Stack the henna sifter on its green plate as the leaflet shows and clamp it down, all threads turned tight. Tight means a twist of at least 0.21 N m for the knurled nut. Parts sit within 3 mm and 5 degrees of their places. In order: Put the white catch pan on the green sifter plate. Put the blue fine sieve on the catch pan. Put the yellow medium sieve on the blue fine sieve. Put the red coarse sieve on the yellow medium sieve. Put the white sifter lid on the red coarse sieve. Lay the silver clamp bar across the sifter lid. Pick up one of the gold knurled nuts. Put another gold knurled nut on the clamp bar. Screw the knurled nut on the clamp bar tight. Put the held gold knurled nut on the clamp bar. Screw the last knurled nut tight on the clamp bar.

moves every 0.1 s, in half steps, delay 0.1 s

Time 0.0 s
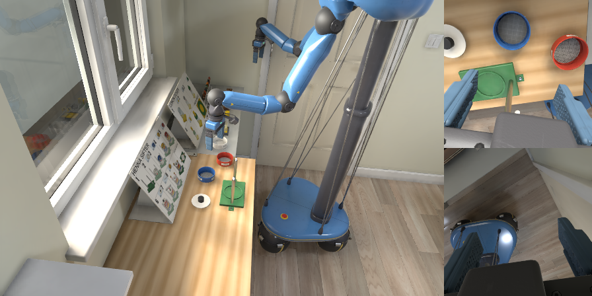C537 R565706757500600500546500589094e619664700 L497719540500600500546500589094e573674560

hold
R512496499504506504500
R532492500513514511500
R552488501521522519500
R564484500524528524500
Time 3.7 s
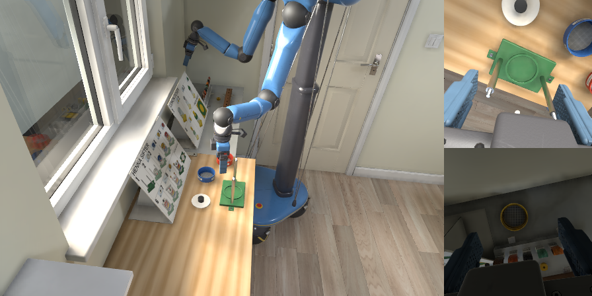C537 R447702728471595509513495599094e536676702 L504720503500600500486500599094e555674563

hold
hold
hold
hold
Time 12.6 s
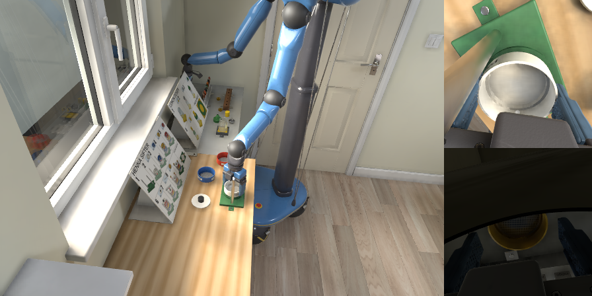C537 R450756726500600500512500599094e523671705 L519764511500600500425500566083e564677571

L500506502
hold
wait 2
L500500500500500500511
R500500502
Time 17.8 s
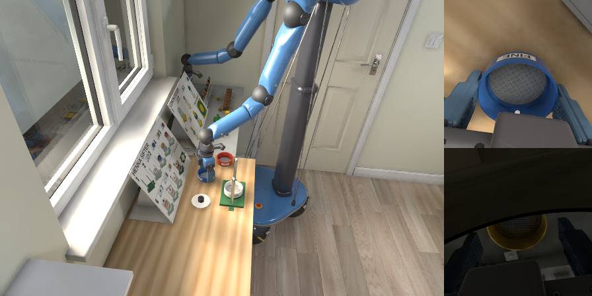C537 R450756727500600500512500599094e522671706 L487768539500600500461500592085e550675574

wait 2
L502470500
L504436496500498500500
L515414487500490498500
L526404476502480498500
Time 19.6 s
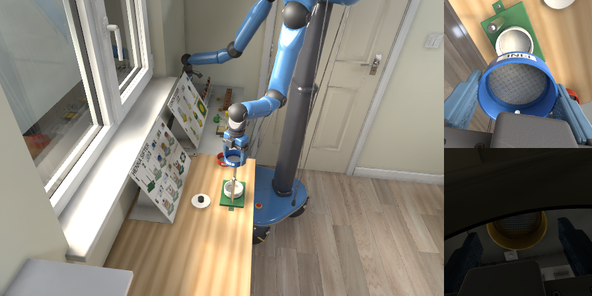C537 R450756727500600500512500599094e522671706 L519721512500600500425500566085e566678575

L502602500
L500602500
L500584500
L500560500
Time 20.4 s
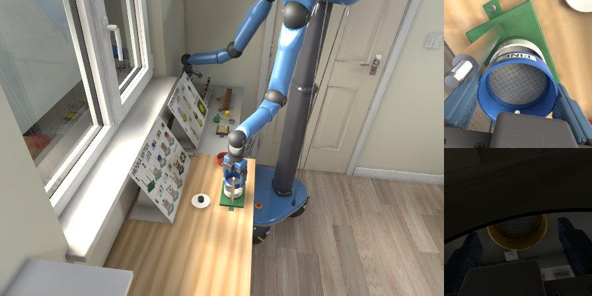C537 R450756727500600500512500599094e522671706 L519750511500600500425500566085e566678575

L500516500
L502534498
L500532498
L500520498
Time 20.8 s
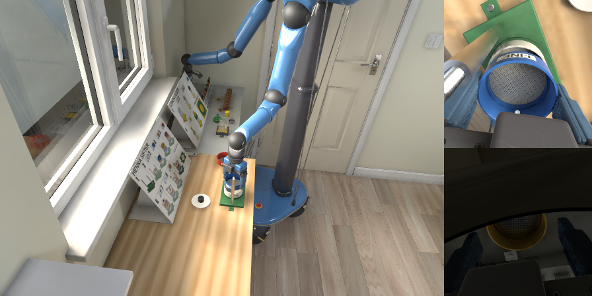C537 R450756727500600500512500599094e522671706 L520754511500600500425500566085e566678574

L500514500
L502512502
L500508502
L500502500
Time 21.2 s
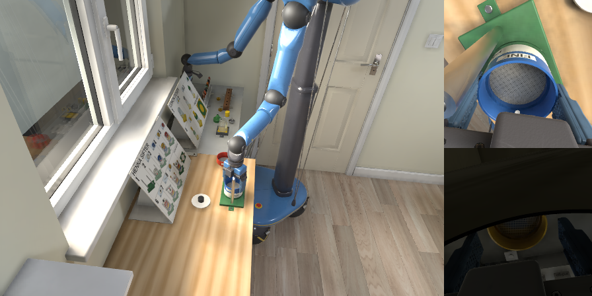C537 R450756727500600500512500599094e522671706 L520758511500600500425500566085e565678573

hold
hold
R504520496 L500502500500500500510
R506538494 L500500500
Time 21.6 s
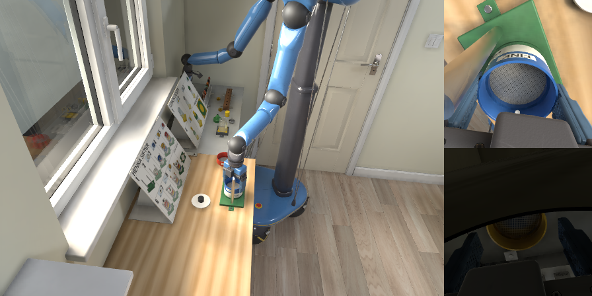C537 R450757727500600500512500599094e522671706 L520758511500600500425500566085e565678573

R504544496
R500540498
R500534500
R500524500500500502478
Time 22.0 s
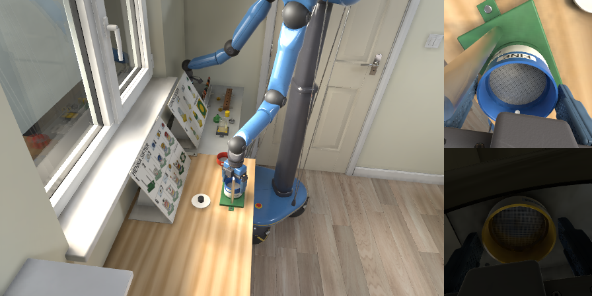C537 R451767726500600500512500599094e517668707 L519758511500600500425500566094e565678573

R500512500 L502498500
L502492500
L500472500
L500450500
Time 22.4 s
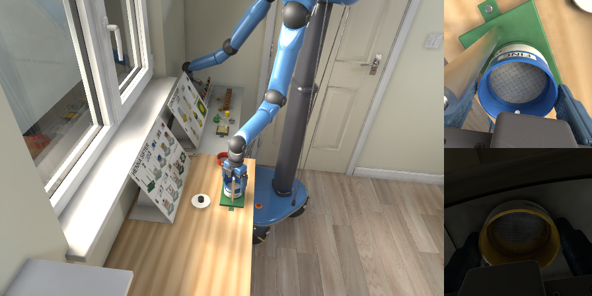C537 R451769726499600500512500599085e516667707 L520757511500600500425500566094e565678574

L500426500
L500410500
L500404500
L500410500
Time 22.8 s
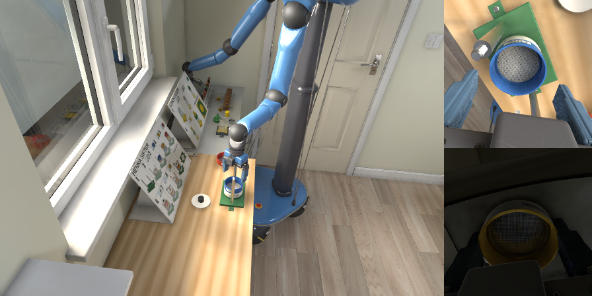C537 R451769726499600500512500599084e516667707 L520740511500600499425500566094e567678576

L500426500
L500448500
L500474500
L500492500
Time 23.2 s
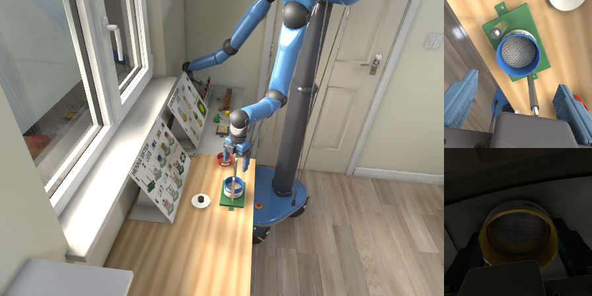C537 R451769726499600500512500599084e516667707 L520725511500600499425500566094e567678575

hold
hold
R500474502 L500486498490500507500
R502446502 L498472494481500513500
R510424503 L498464494475500518500
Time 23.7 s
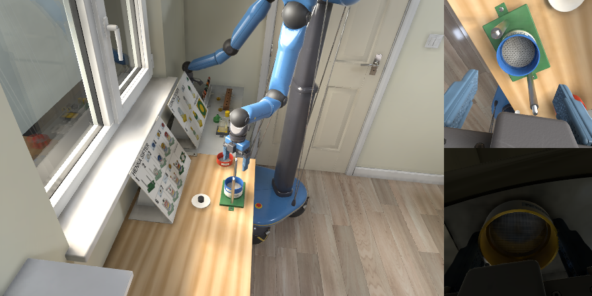C537 R451765726499600500512500599084e521670706 L519723511497600495425501566094e569679578

R520412503 L496462494473500520500
R530408502502500500500 L496466494477500518500
R540414499 L498474494483500513500
R551420491 L498488496490500507500
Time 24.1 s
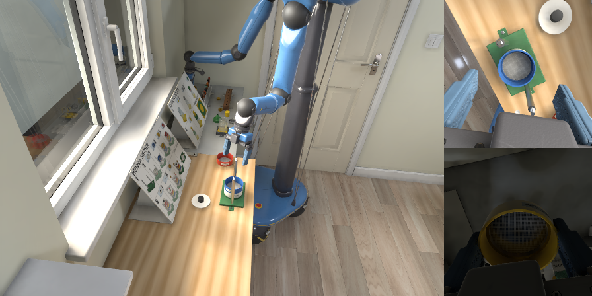C537 R454748726499600501512499599084e530674703 L518716510485597479425503566094e573679584

R561428480 L500498498
R566440466500496498500
R567452453500490498500
R566466440500488498500
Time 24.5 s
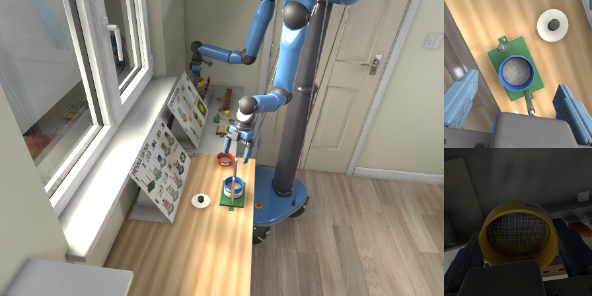C537 R467732722499600501511499599084e545678699 L518715509482595475425503566094e575680586

R561476428498488498500
R553486422498488498500
R543492423498488498500
R530498436498490498500
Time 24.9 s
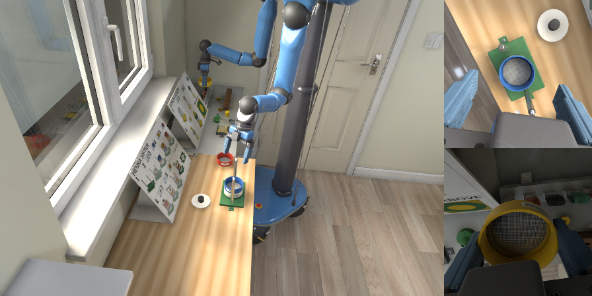C537 R481726705499600501500499600084e561680695 L518715509482595475425503566094e575680586

R519502453498492500500
R510504475
R503502492
hold
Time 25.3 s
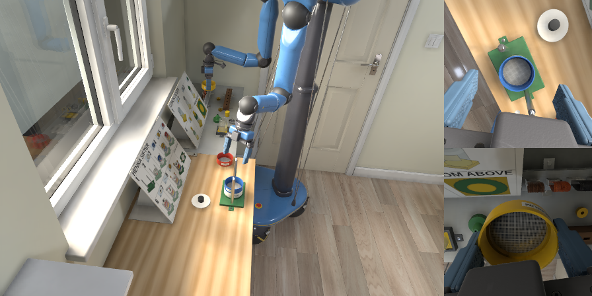C537 R485727697499600500496500600084e564679695 L518715509482595475425503566094e575680586

hold
B499502501
B497507502
B493515503
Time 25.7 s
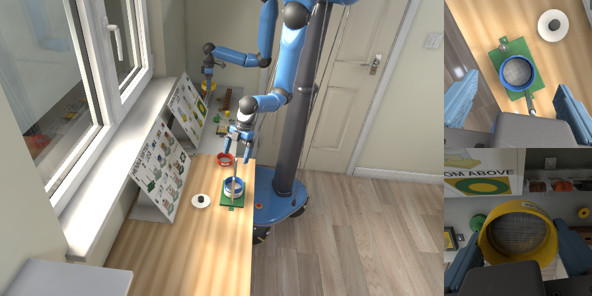C537 R485727696500600500496500600084e565679693 L519715508482595475425504566094e575680585

L502500498500500502500 B490522505
B487528507
L506502494 B484534509
B482538509
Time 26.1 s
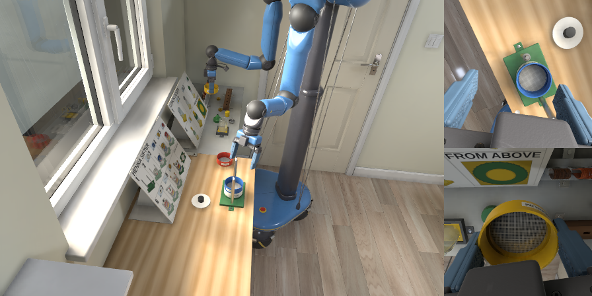C537 R491727683500600500494500600084e571679682 L529714496482595474423503564094e584680574

B481540510
B481541510
B481540510
B482538509
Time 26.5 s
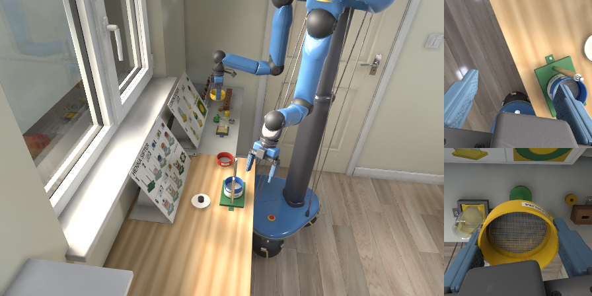C537 R501727663499600500491500600084e581679665 L545715478483595474422503562094e597680558

B484535509
B486530508
B489524506
B492517504
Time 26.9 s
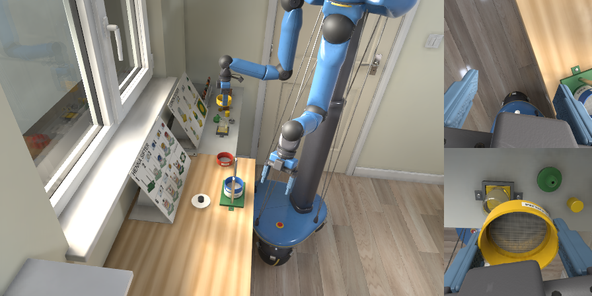C537 R510726648499600500488500599084e589679653 L557715464483595474420503560094e608680546

B496509502
B499505501
B501511504
B502523508
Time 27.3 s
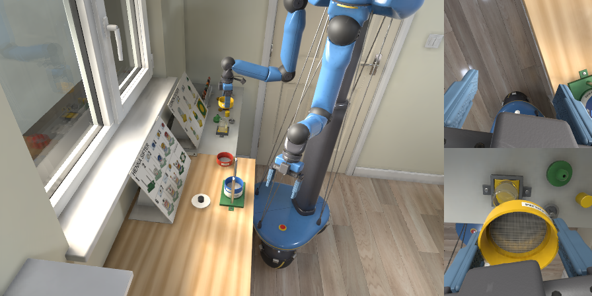C537 R511727645499600500488500599084e590679650 L560714461483595473420503560094e609680543

B503534511
B503543513
B503549515
B504550516
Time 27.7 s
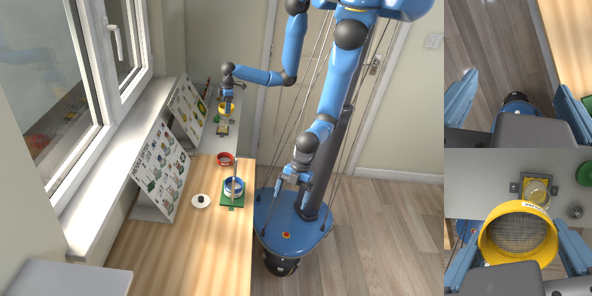C537 R512727622499600500484500599084e591679630 L568715440485595473417503556094e615680524

B504546515
B503539513
B502530510
B502518506
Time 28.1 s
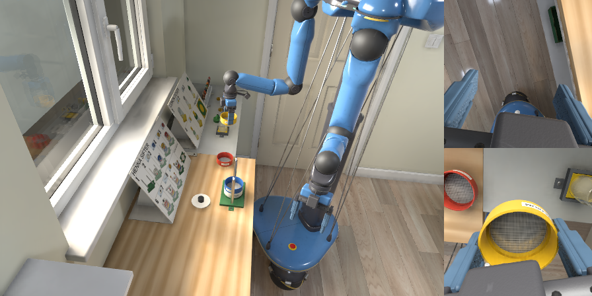C537 R514727601499600500480499598084e592679614 L577715422486595472415503553094e620680509

B502507502
B506506503
B513514506
R498500500500500498500 B522524510
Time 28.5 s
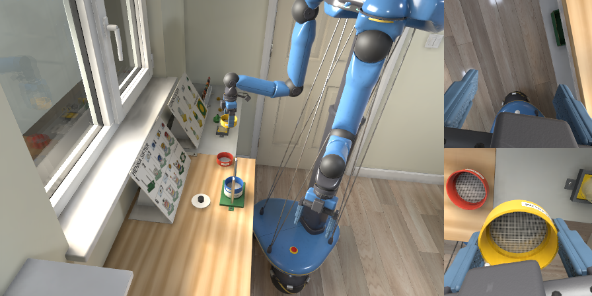C537 R513727595499600499478501598084e591679606 L579714417486595471414503552094e620680501

B528530513
L497512482 B532535515
B533536516
B532534515
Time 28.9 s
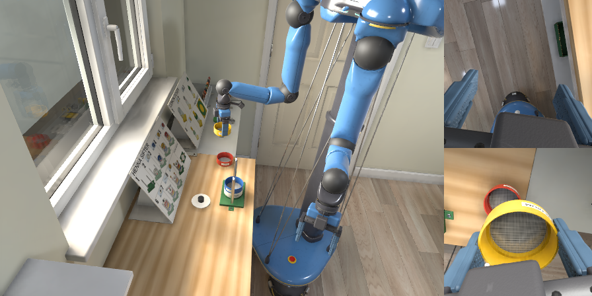C537 R503727570500600500474500597084e581679586 L576715394488595472412503548094e615680483

B528529513
B521523510
B514515507
hold
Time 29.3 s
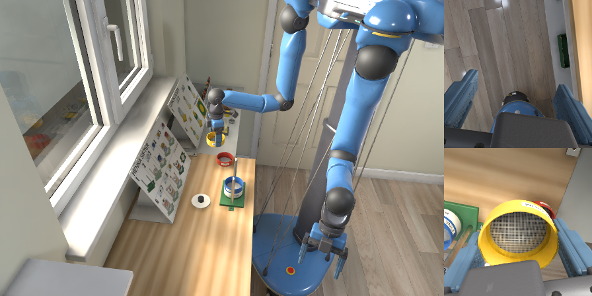C537 R497727554500600500471500596084e574679572 L576715381489595471411503545094e611680470

hold
hold
hold
R498500500
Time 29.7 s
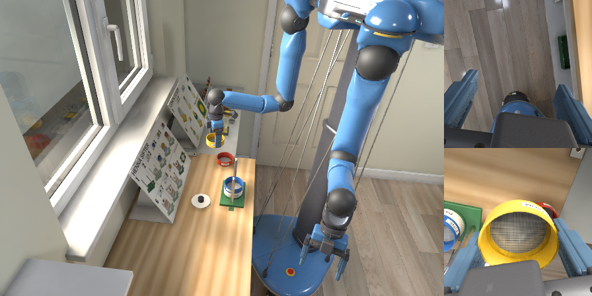C537 R497727554500600500471500596084e574679572 L576714381488595471411503545094e611680470

hold
hold
hold
hold
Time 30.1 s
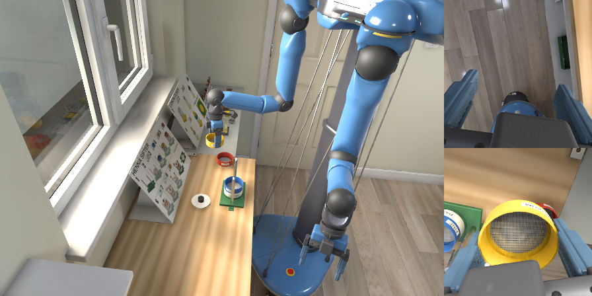C537 R496727553500600500471500596084e574679571 L576715380488595471411503545094e611680470

hold
R509490481500490502500
R519478455502478504500
R530466434502468504500
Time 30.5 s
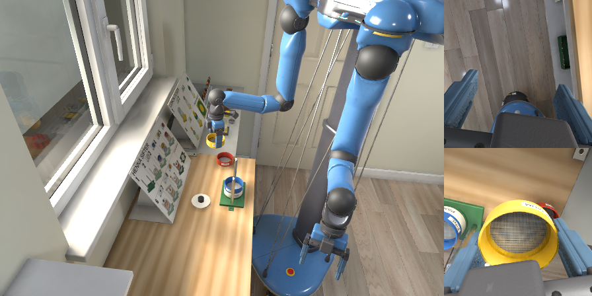C537 R498724549498600501463499593084e575679572 L576715381488595471411503545094e611680470

R539458423502462504500
R545460419500460502500
R549470417500458500500
R550480414500460498500
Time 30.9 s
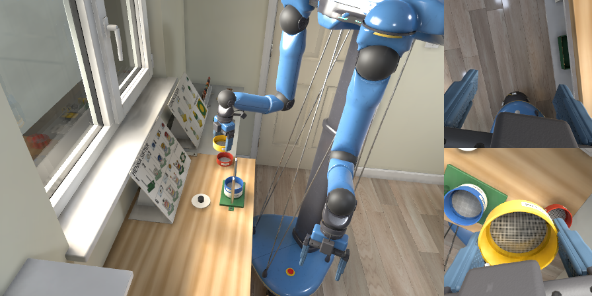C537 R506717534496600502441496581084e575679573 L576715381488595471411503545094e611680470

R552490412500464496500
R547508421498478494500
R540528433498492494500
R527552456498498494500
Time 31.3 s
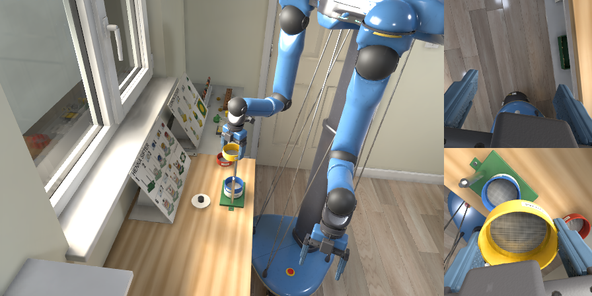C537 R518718515498600501425498566084e571680572 L576715381488595471411503545094e611680470

R513570479
R504584494
R502590500
R500576502
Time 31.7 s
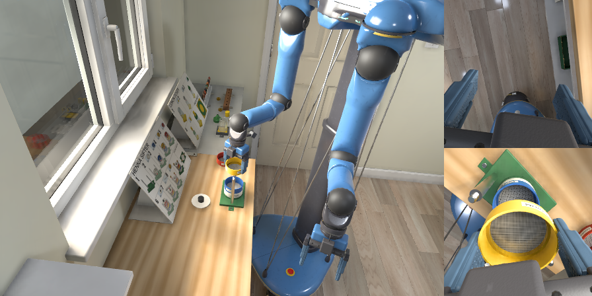C537 R519733512500600500425500566084e571680572 L576715381488595471411503545094e611680470

R500554502
R500528500
hold
R500500500
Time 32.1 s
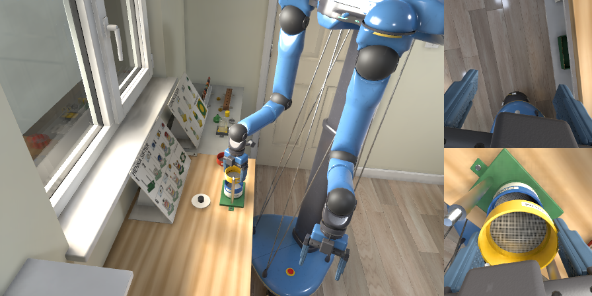C537 R519743512500600500425500566084e572680573 L576715381488595471411503545094e611680470

hold
R500502502
R502518498
R502534496
R500532496
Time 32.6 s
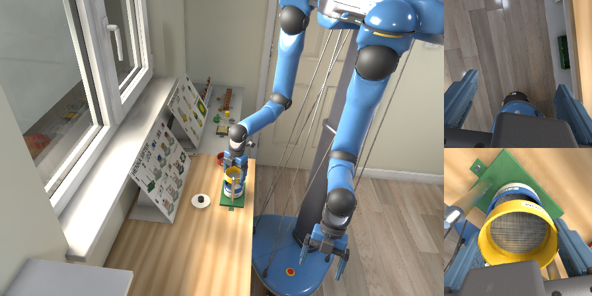C537 R520745512500600500425500566084e571680572 L576715381488595471411503545094e611680470

R500522498
R500516500
R500512500
R500508500
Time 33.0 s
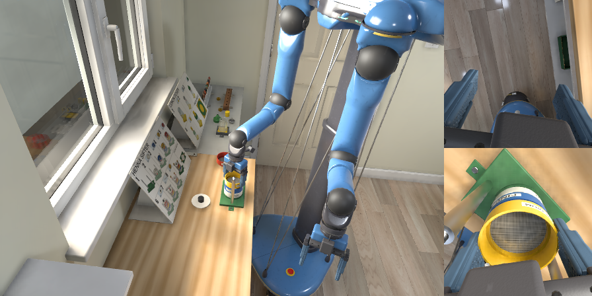C537 R520751511500600500425500566084e571680572 L576715381488595471411503545094e611680470

hold
hold
R500502500500500498511
hold
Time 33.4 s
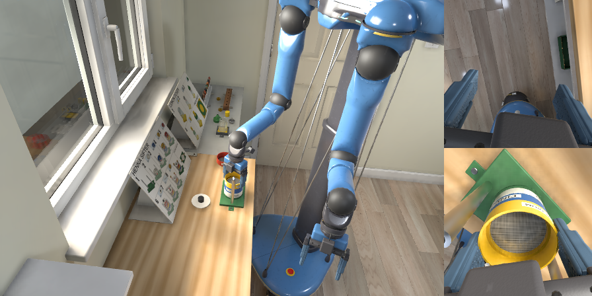C537 R520751511499600500425500566084e571680572 L576715381488595471411503545094e611680470

hold
R502502500500500500500
hold
R500500500
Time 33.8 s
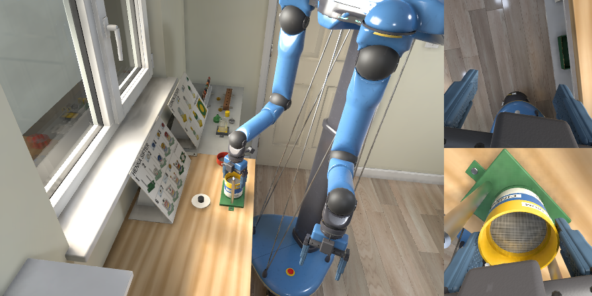C537 R520751511500600500425500566094e571680572 L576715381488595471411503545094e611680470

R498496500
R500490500
R500472500
R500450502
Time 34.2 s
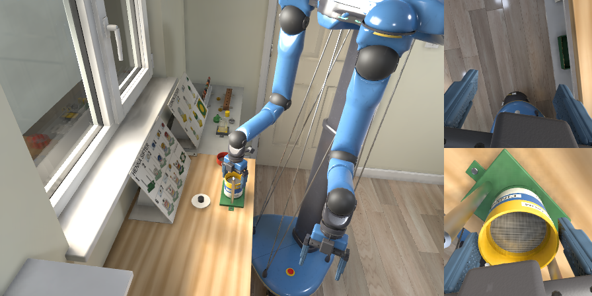C537 R520750511500600500425500566094e571680572 L576715381488595471411503545094e611680470

R500426500
R502410500
R500404502500504500500
R498410506502508500500
